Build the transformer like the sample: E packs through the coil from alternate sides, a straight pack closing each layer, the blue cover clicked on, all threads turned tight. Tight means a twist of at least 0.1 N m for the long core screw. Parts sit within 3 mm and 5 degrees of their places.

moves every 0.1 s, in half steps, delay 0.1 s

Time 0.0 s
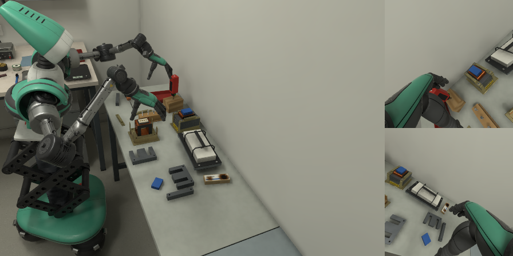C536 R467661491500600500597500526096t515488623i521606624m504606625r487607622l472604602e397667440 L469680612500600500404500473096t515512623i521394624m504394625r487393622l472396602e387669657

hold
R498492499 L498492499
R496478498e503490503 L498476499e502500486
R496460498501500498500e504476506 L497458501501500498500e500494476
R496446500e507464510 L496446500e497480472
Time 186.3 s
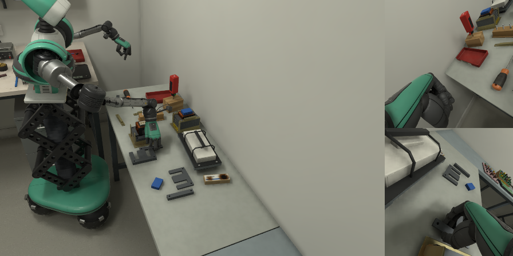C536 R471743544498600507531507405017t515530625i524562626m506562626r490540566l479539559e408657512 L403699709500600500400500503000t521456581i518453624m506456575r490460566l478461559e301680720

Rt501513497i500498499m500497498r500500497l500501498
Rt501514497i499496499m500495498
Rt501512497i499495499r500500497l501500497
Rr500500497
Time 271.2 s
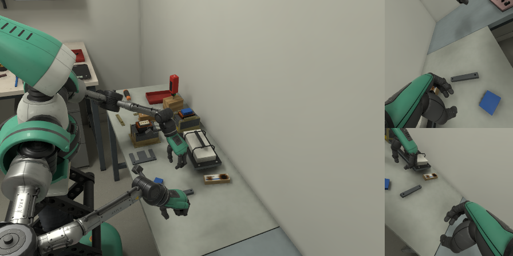C536 R499699407500600500584500554030t515525624i524569626m506570625r490540566l478540559e419643334 L500722484493600506429491570027t515474624i524432625m506432625r490460566l479461559e423685546

L557514401500540500500
L554514406500538500500
L544512423500530500500
L532510444500522500500e534464432
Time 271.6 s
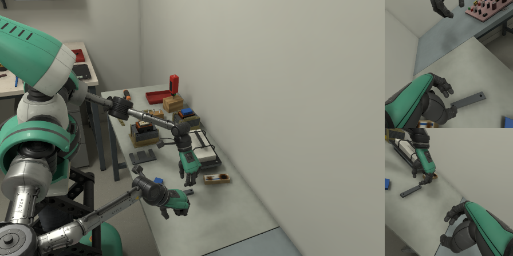C536 R499699407500600500584500554030t515525624i524569626m506570625r490540566l478539559e419643334 L511725464494599509452489587027t515474624i524432625m506432625r490460566l479461559e435678525

L517506473e518474466
L507500494
hold
hold
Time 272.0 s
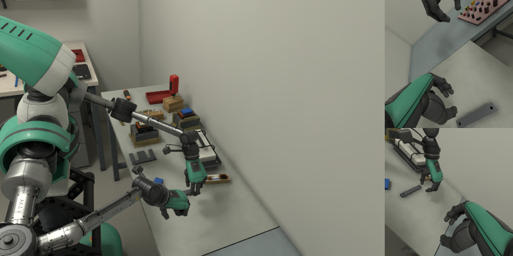C536 R499699407500600500584500554030t515525624i524569626m506570625r490540566l478540559e419643334 L515725459495599510458489590027t515474624i524432625m506432625r490460566l479461559e438675520

L492510507
L483520514
L471532524
L466538531
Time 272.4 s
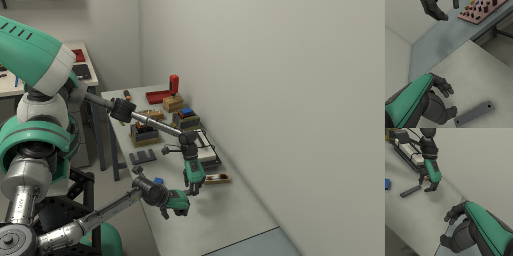C536 R499699407500600500584500554030t515525624i524569626m506570625r490540566l478540559e419643334 L512728460495599510458489590027t515474624i524432625m506432625r490460566l479461559e435679525

L466542531
L471542524
L481536513
L491530505
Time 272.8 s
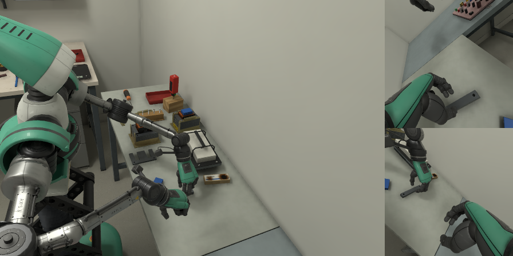C536 R499699407500600500584500554030t515525624i524569626m506570625r490540566l478540559e419643334 L506737466495599509458489590027t515474624i524432625m506432625r490460566l479461559e430684531

L499524502
L500520500
L500512500
hold
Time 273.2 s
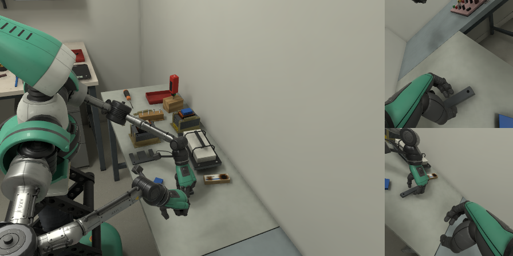C536 R499699407500600500584500554030t515525624i524569626m506570625r490540566l478539559e419643334 L505742466495599509458489590027t515474624i524432625m506432625r490460566l479461559e430686530

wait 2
Lt500495500i500505500m500505500
hold
Lt500495500i500506500m500505500
Lt500496500i500506500m500505500
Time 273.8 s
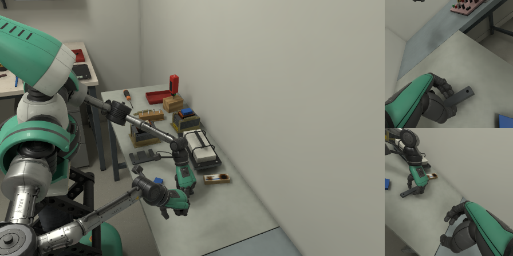C536 R499699407500600500584500554030t515525624i524569626m506570625r490540566l478540559e419643334 L505742466495599510458489590019t515470624i524437626m506436626r490460566l479461559e430686530

Lt500501500i500506500m500501500
Lt501489497i499505498m499506497r500500499
Lt503476491i498510495m499511494r500500497l500500498
Lt504466486i497514494m499514493
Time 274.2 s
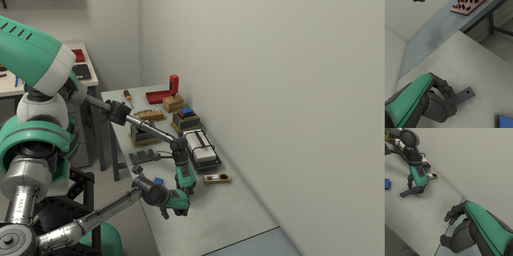C536 R499699407500600500584500554030t515525624i524569626m506570625r490540566l478539559e419643334 L505742466495599510458489590016t515470624i524440626m506438625r490460565l479461559e430686530

Lt504468486r500500497l501500497
Li497515494m499514493r500500497
Lt504470487r500500497l501499498
Lm500515493r500500497l500500498
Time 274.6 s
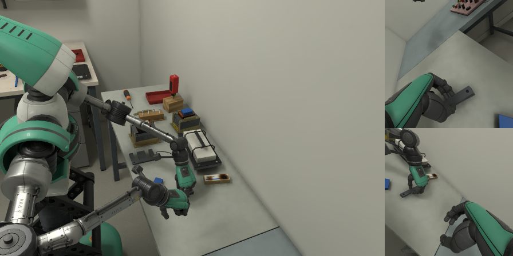C536 R499699407500600500584500554030t515525624i524569626m506570625r490540566l478540559e419643334 L505742467495599510458489590013t515467624i524439625m505439625r490460561l479460556e430686530

hold
Lt504473488i498513495r500499497l500500498
L499500502
L497490503
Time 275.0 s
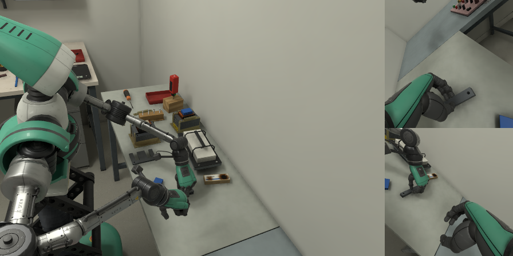C536 R499699407500600500584500554030t515525624i524569626m506570625r490540566l478540559e419643334 L505741466495599510458489590006t515463623i523442624m507441624r490459558l479460553e430685530

L493472510r499499499l500499498
L488450521503502499500
L476448544508502502500t506472487i498510497r500499499
L457464575511500505500
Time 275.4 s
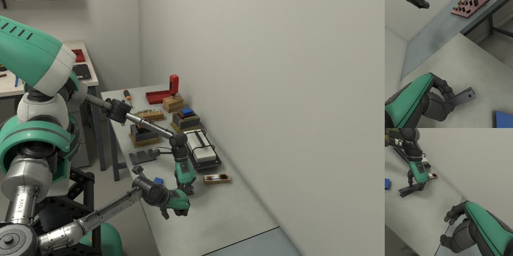C536 R499699407500600500584500554030t515525624i524569626m506570625r490540566l478540559e419643334 L502734471495599512458487590006t513463623i523444624m507441624r490458557l478459551e428684536

L446478594512500508500t506471486i498511496m498514494r500499499l500499500
L443484601514500508500e460486578
L443484599516500509500
L442484599516500509500
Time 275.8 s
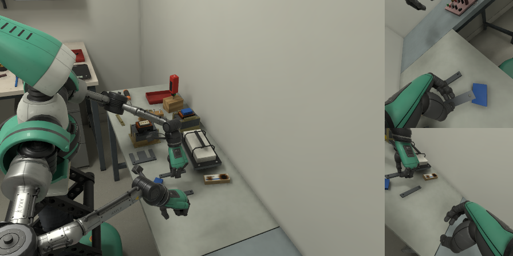C536 R499699407500600500584500554030t515525624i524569626m506570625r490540566l478539559e419643334 L491730493490597522459476588006t514464623i523444625m505442624r490458556l478458551e420682553

L442484599514500508500t507470486i498512495m500513495
L442484599514500508500
L443484599516500508500
L443484599516500508500
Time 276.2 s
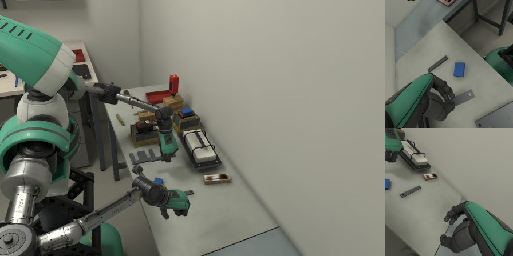C536 R499699407500600500584500554030t515525624i524569626m506570625r490540566l478540559e419643334 L478726514486594532460465585006t514464624i523444625m505442624r490457556l478458551e409678566

L443484601514500508500
L443484601514500508500
L448486589514500508500
L460488568512500508500
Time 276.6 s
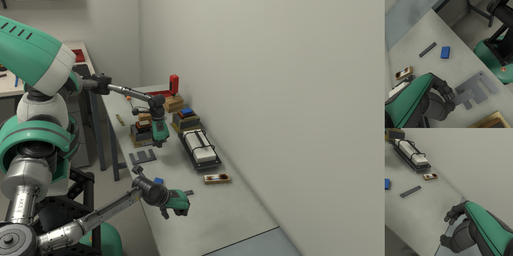C536 R499699407500600500584500554030t515525624i524569626m506570625r490540566l478539559e419643334 L468723533482590540462456581006t514464624i523444625m505442624r490457556l478458551e396672575

L476492542
L490496517
L498498504502500501500
hold
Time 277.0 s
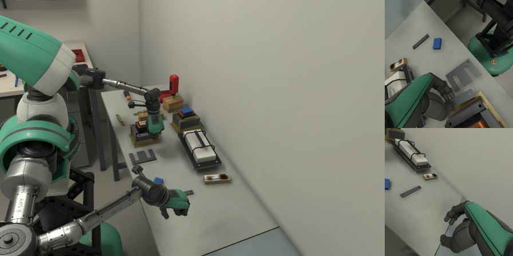C536 R499699407500600500584500554030t515525624i524569626m506570625r490540566l478539559e419643334 L463722541480588544463452580006t515464624i523444625m505442624r490457556l478458551e393670577

hold
L497514512504502502500
L496526522506504501500e494496504
L492522527
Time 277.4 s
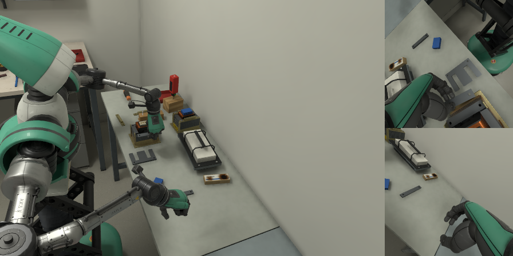C536 R499699407500600500584500554030t515525624i524569626m506570625r490540566l478540559e419643334 L463725543480586546465449579006t515464624i523444625m505442624r490457556l478458551e392670578

L490510526503502499500t506469484i498511495
L490504517
L490502508502500501500
L490500502
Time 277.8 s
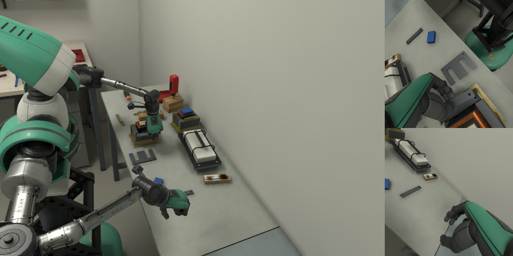C536 R499699407500600500584500554030t515525624i524569626m506570625r490540566l478539559e419643334 L461727547481586548465449578006t515464624i523444624m505442624r490457556l478458551e389669579

L492500498500498500500
L493498501500492500500
L495498506500488500500
L498500510500486500500
